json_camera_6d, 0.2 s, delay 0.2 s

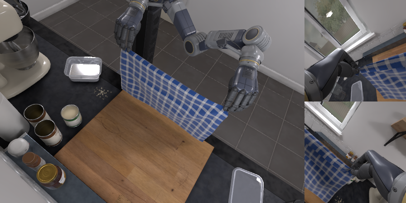R -91 -203 727, -26 83 50, -25 45 -86, 0, tips 16 38 125, 21 53 126, 4 53 125, -12 47 122, -27 49 110. L 242 17 631, -26 83 50, 25 -44 86, 0, tips 13 -37 126, 17 -51 125, 4 -49 126, -13 -47 122, -27 -49 109. Camera 1754, 12 -54 -83
{"right": {"position": [-0.091, -0.203, 0.727], "rotation": [0.933, 0.347, -0.091, -0.250, 0.445, -0.860], "gripper": 0.000, "thumb": [0.016, 0.038, 0.125], "index": [0.021, 0.053, 0.126], "middle": [0.004, 0.053, 0.125], "ring": [-0.012, 0.047, 0.122], "little": [-0.027, 0.049, 0.110]}, "left": {"position": [0.242, 0.017, 0.631], "rotation": [-0.934, -0.346, 0.089, 0.247, -0.443, 0.862], "gripper": 0.000, "thumb": [0.013, -0.037, 0.126], "index": [0.017, -0.051, 0.125], "middle": [0.004, -0.049, 0.126], "ring": [-0.013, -0.047, 0.122], "little": [-0.027, -0.049, 0.109]}}

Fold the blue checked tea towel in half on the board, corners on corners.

{"right": {"position": [-0.095, -0.199, 0.723], "rotation": [0.939, 0.335, -0.080, -0.221, 0.407, -0.886], "gripper": 0.000, "thumb": [0.018, 0.062, 0.115], "index": [0.020, 0.039, 0.121], "middle": [0.005, 0.046, 0.122], "ring": [-0.012, 0.048, 0.122], "little": [-0.027, 0.049, 0.109]}, "left": {"position": [0.239, 0.021, 0.628], "rotation": [-0.939, -0.334, 0.078, 0.218, -0.404, 0.888], "gripper": 0.000, "thumb": [0.017, -0.064, 0.115], "index": [0.019, -0.036, 0.120], "middle": [0.005, -0.041, 0.122], "ring": [-0.013, -0.047, 0.122], "little": [-0.028, -0.049, 0.109]}}
